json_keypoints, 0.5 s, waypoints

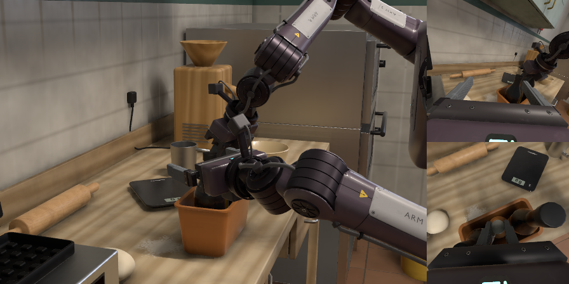R 536 70 169, 47 -17 -87, -34 -94 0, 27. L 487 287 238, 75 -66 -7, -65 -75 11, 110. Camera 178 1191 502, 30 -93 -23, -95 -31 0
{"right": {"points": [480.0, 90.7, 273.2, 544.4, 92.2, 169.3, 528.4, 48.2, 169.3]}, "left": {"points": [397.1, 365.7, 246.5, 444.9, 237.9, 245.4, 529.3, 335.8, 230.9]}}

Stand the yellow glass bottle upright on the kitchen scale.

{"right": {"points": [493.7, 93.0, 411.3, 553.4, 81.9, 307.3, 546.6, 63.1, 307.3]}, "left": {"points": [397.0, 365.7, 246.5, 444.8, 237.9, 245.3, 529.2, 335.8, 231.1]}}
